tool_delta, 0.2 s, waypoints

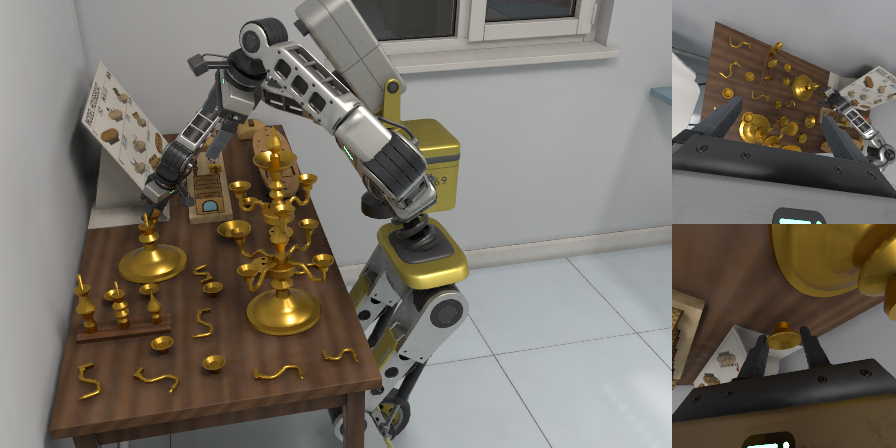R -489 874 1598, -45 86 22, -44 0 -90, 44. L -226 462 1158, -52 82 24, -16 -36 92, 110. Base. Camera 1743, 0 50 87, 100 1 0

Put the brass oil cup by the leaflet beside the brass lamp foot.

R544489483501500500490 L500500500
